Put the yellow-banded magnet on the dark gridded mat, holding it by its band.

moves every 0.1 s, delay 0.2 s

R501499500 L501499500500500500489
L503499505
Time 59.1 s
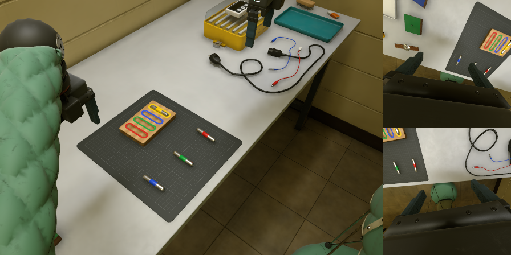C549 R545609429500600500552500585110e651575494 L439619345500600500552500585110e476584226

L507500513500500500477
L512502524500501500500
L517505534500501500489
L520507541500501501500e492497539
L522508546500502501488e493496543
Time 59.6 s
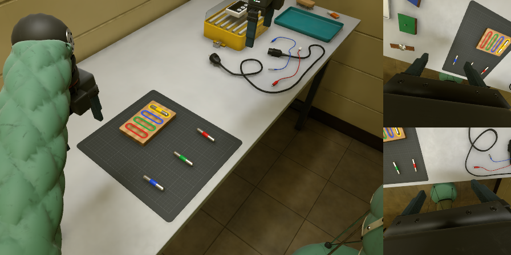C549 R545609429500600500552500585110e651575494 L443620353500600500553500585078e475583230

L523508547e493499545
L522510545500501500489e493503546
L521511545501501500500e495502546
L521514545501502500488e496505547
L521516544e497507546
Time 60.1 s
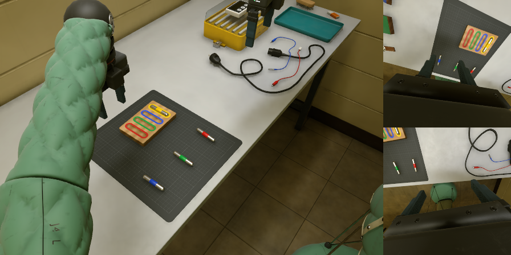C549 R545609429500600500552500585110e651575494 L454626377500600499555501584053e472582250

L521519544500501500489e498508548
L520521542500501500500e499511547
L520524540501502500500e499515545
L518528538e500517543
L516531535501501500500e501518540
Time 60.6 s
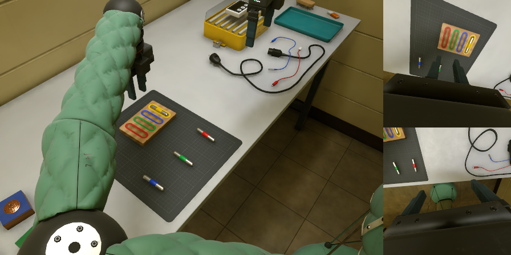C549 R545609430500600500552500585110e651575494 L464636401500600499557501582030e471583272

L515537531501502500500e501522537
L512540526e501523534
L509541518500501500500
L507539511
L504532505501501500500
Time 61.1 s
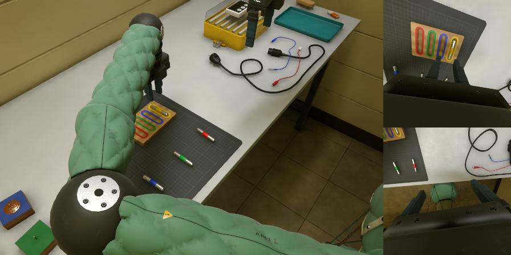C549 R545609430500600500552500585110e651575494 L472656418500600500559500581030e471591290

L502525502
L501515500
R501498498
hold
L500498499
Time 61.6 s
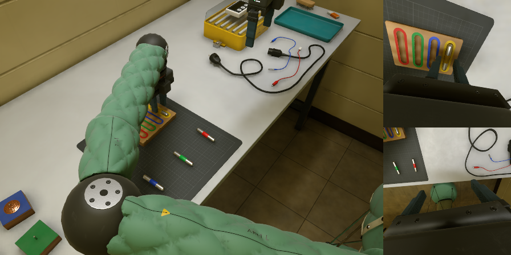C549 R545609429500600500552500585110e651574494 L473670421500600500560500580030e471600294

hold
hold
hold
L501497498
hold
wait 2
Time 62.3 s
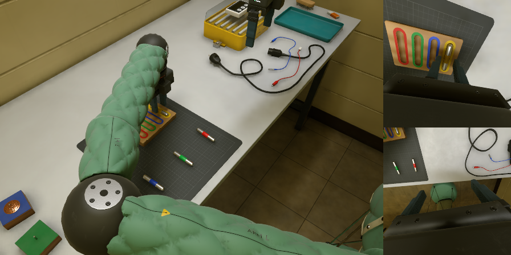C549 R545609429500600500552500585110e651574494 L473670420500600500560500580030e470600294

L500499498
L500501499
L500503499e501504507
L500504499
L500504499
L500504498
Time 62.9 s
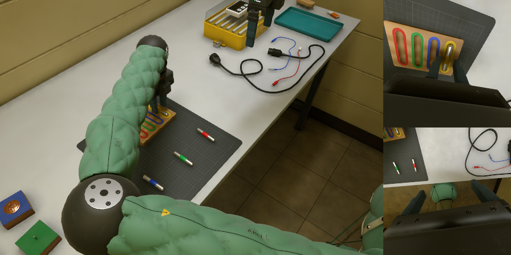C549 R545609429500600500552500585110e651574494 L473671420500600500560500580030e470600294

L500503498
L500502499
L501502499
L501498499
hold
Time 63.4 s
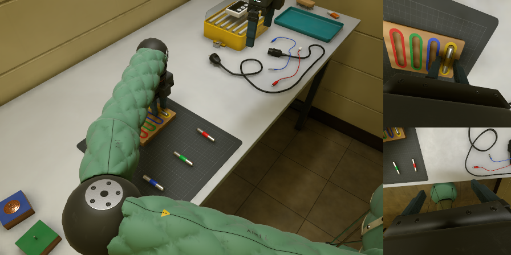C549 R545609429500600500552500585110e651574494 L473673420500600500560500580030e470601294

hold
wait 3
L500499499500500500470
hold
hold
hold
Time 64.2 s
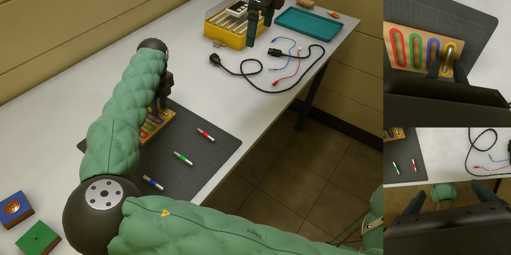C549 R545609429500600500552500585110e651574494 L473673420500600500560500580030e470601294

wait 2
L500498498
L500494498
L501489499
L500483499
L499480497
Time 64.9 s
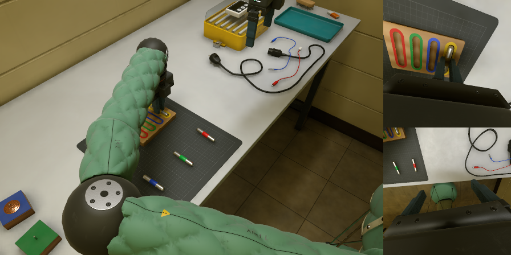C549 R545609429500600500552500585110e651574494 L473673420500600500560500580012e470601294

L498481496
L498484495
L498490496
L499495498
hold
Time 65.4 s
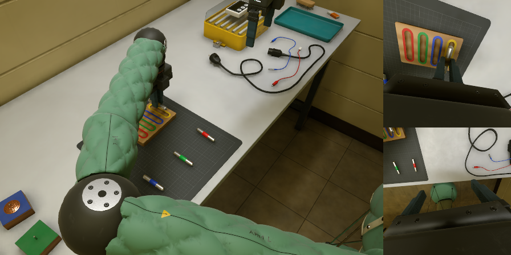C549 R545609429500600500552500585110e651574494 L472664419500600500560500580012e471598293

hold
L493498491500500501500e500500500
L484497481
L474495471
L468497464
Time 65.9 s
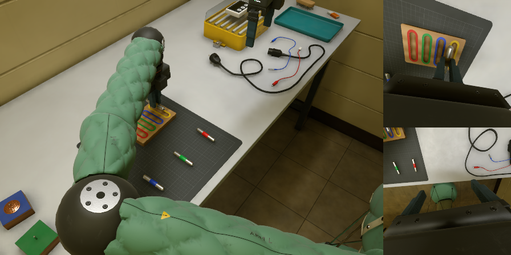C549 R545609429500600500552500585110e651575494 L470664417499600500560501580012e470597291

L464500461e495505470
L464502461
L465505462
L466512462
L472517469e497514483
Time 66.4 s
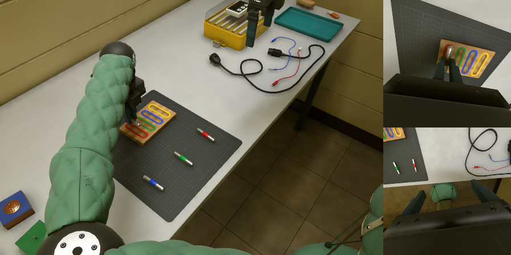C549 R545609429500600500552500585110e651575494 L452664399499600500560500580012e468597275

L481518479e498512492
L489518487e499511497
R501499499 L496515494
L499510497
L500506498
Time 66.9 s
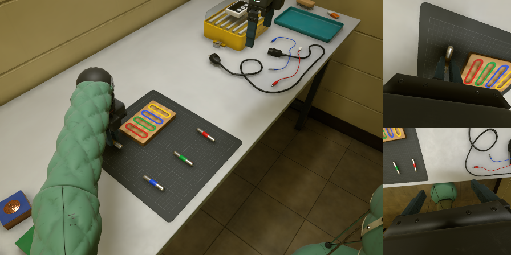C549 R545609429500600500552500585110e651575494 L441673387499600500560500580012e467602263

hold
hold
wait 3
L501499500
hold
L501499500
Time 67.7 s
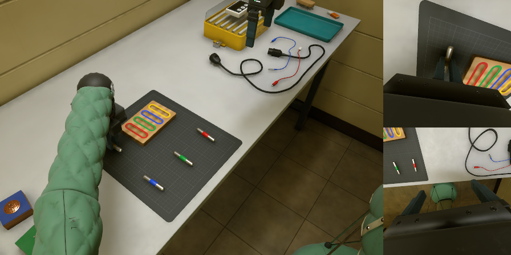C549 R545609429500600500552500585110e651575494 L441676386500600500560500580012e466604263

hold
hold
L500499499500500500523
L500498499500500499528
L501492499
L501482499501500500531
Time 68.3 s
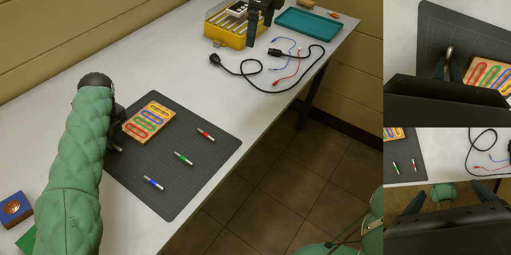C549 R545609429500600500552500585110e651575494 L441676386500600499560501580024e466604263

L501468499
L500457499500500500533e502484505
L500452499e503480506
L501453499500500500523e503482506
L501462499
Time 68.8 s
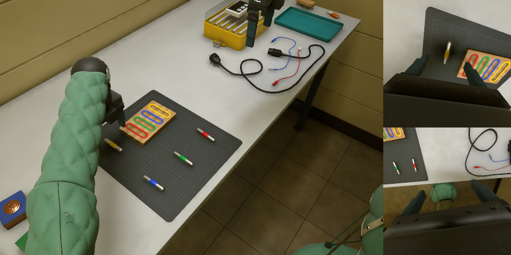C549 R545609429500600500552500585110e652575494 L441662387500600500560500580094e467599262

L500472499
L500485499
hold
L501499499
hold
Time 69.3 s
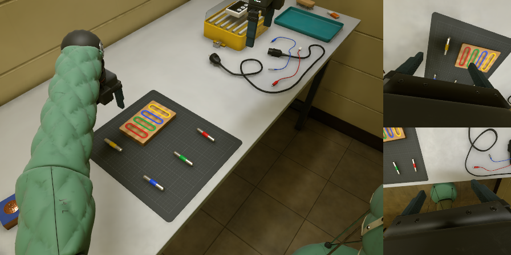C549 R545609429500600500552500585110e651575494 L441647387500600500560500580110e468592262

hold
hold
hold
hold
hold
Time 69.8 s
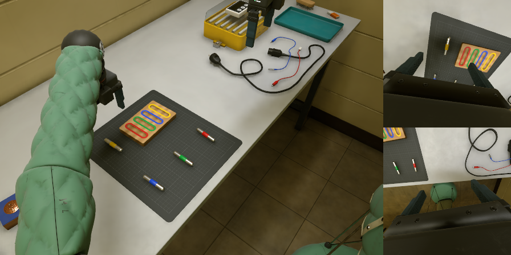C549 R545609429500600500552500585110e651575494 L441647387500600500560500580110e468592262

hold
hold
hold
hold
hold
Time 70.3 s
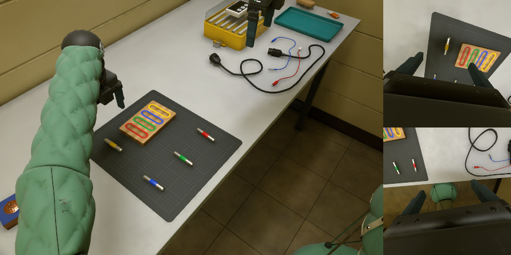C549 R545609429500600500552500585110e651575494 L441648387500600500560500580110e468592262

done
